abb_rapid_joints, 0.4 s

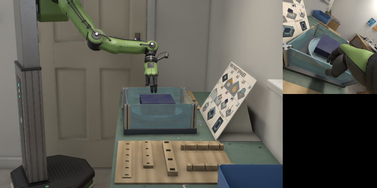R joints 18 42 61 -91 103, 398 -621 127, 2 -7 -100, -50 -87 6, 24, tips 15 27 124, 24 66 125, 7 66 126, -10 41 64. Torso joints 827. Base. Camera -476 -2315 627, 41 87 -27, 90 -43 1
MoveAbsJ [17.9,42.3,60.6,-91.0,102.7], vmax, fine, tool0;
g_MoveTo 23.7;
Set_thumb [14.6,27.2,124.3];
Set_index [23.7,65.9,125.4];
Set_middle [6.8,65.8,125.5];
Set_ring [-9.9,41.0,64.1];
Set_torso [826.6];
Set_base [0.0,0.0,0.0];

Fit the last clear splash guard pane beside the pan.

MoveAbsJ [19.4,42.4,60.2,-93.7,104.0], vmax, fine, tool0;
g_MoveTo 40.0;
Set_thumb [14.6,16.3,124.3];
Set_index [23.7,77.4,125.4];
Set_middle [6.8,77.8,125.5];
Set_ring [-9.9,39.8,65.6];
